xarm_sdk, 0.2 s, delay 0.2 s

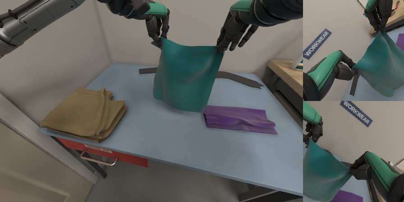R 547 -132 1113, 43 2 -90, 90 -15 42, 0, tips 16 41 125, 22 52 126, 4 48 126, -13 47 122, -28 49 109. L 608 42 1108, 39 -15 -91, -62 69 -38, 0, tips 17 -38 125, 22 -52 126, 8 -49 125, -12 -47 122, -28 -49 109. Base. Head 8 30. Camera 185 12 1222, 73 12 -67, 14 -99 -3
right.set_servo_cartesian([547.4, -132.4, 1112.7, 155.1, -4.8, 83.0])
right.set_gripper_position(0)
right.move_thumb(16.5, 40.9, 125.1)
right.move_index(21.8, 51.7, 126.1)
right.move_middle(4.2, 48.5, 126.2)
right.move_ring(-12.7, 46.8, 121.7)
right.move_little(-27.8, 48.9, 109.2)
left.set_servo_cartesian([607.7, 41.8, 1108.0, -157.4, 10.1, -133.6])
left.set_gripper_position(0)
left.move_thumb(16.8, -38.5, 124.6)
left.move_index(21.5, -52.1, 126.2)
left.move_middle(8.0, -49.3, 125.0)
left.move_ring(-12.3, -46.5, 121.8)
left.move_little(-27.6, -48.9, 109.3)
base.move(0.0, 0.0, 0.0)
head.move(8.0, 30.0)

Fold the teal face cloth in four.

right.set_servo_cartesian([553.1, -131.3, 1112.8, 155.1, -4.8, 83.4])
right.set_gripper_position(3)
right.move_thumb(21.2, 85.4, 97.0)
right.move_index(18.0, 25.1, 112.2)
right.move_middle(5.1, 35.5, 118.6)
right.move_ring(-12.7, 46.7, 121.7)
right.move_little(-27.7, 48.8, 109.2)
left.set_servo_cartesian([611.4, 43.7, 1108.1, -157.4, 10.1, -133.1])
left.move_thumb(21.2, -82.6, 97.6)
left.move_index(18.1, -23.6, 111.3)
left.move_middle(4.8, -38.5, 118.8)
left.move_little(-27.7, -49.2, 109.2)
base.move(0.2, -0.1, 0.0)
